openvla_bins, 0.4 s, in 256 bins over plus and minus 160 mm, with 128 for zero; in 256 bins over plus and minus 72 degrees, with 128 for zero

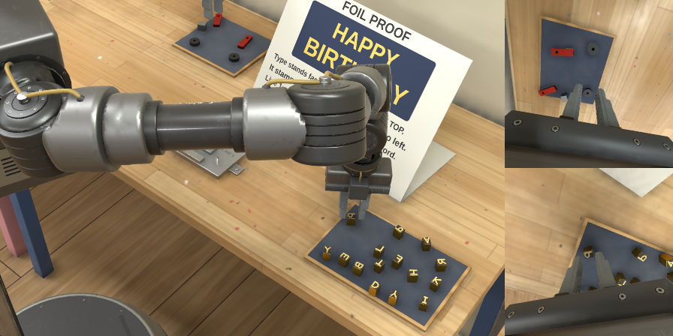R 183 79 1341, -1 71 71, 100 6 -5, 23. L -89 -360 1670, -1 71 71, -63 55 -55, 23. Base. Camera 1055, 1 -70 -71

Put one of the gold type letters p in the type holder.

129 136 136 128 128 128 53 128 128 128 128 128 128 53 128 128 128
